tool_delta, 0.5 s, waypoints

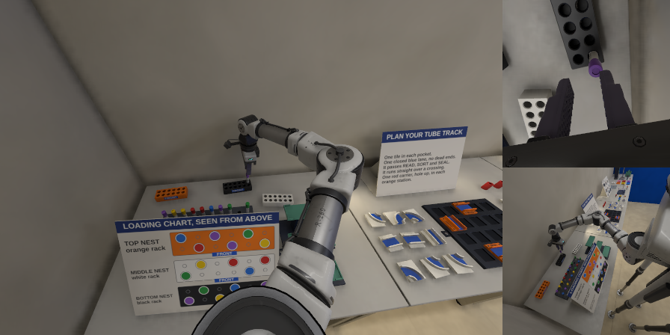R -15 544 584, -2 100 0, -18 -1 98, 28. Base. Camera 1465, 0 67 74, 100 0 0

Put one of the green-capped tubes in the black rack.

R529342512501500499500 B500500500
